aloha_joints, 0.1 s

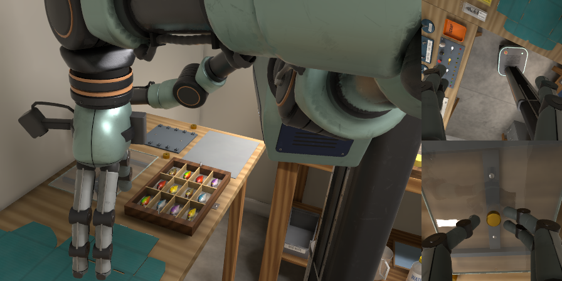R joints 35 23 39 19 -77 2, 549 -465 41, 0 0 -100, 94 -34 0, 34, tips 0 -26 145, 12 25 147, -12 25 147. L joints 12 117 140 -63 78 -46, 315 326 461, 0 0 -100, 0 -100 0, 126, tips 0 75 145, 12 -74 147, -12 -74 147. Torso joints 934. Base. Camera 205 697 763, 0 -89 -46, -100 -4 7
[0.203, 2.037, 2.441, -1.107, 1.363, -0.799, 1.00, 0.000, 0.075, 0.145, 0.012, -0.074, 0.147, -0.012, -0.074, 0.147, 0.612, 0.399, 0.677, 0.335, -1.341, 0.031, 0.27, 0.000, -0.026, 0.145, 0.012, 0.025, 0.147, -0.012, 0.025, 0.147, 0.934, 0.000, 0.000, 0.000]

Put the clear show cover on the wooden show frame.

[0.206, 2.034, 2.442, -1.108, 1.366, -0.797, 1.00, 0.000, 0.075, 0.145, 0.012, -0.074, 0.147, -0.012, -0.074, 0.147, 0.615, 0.397, 0.660, 0.332, -1.325, 0.027, 0.27, 0.000, -0.026, 0.145, 0.012, 0.025, 0.147, -0.012, 0.025, 0.147, 0.934, 0.000, 0.000, 0.000]
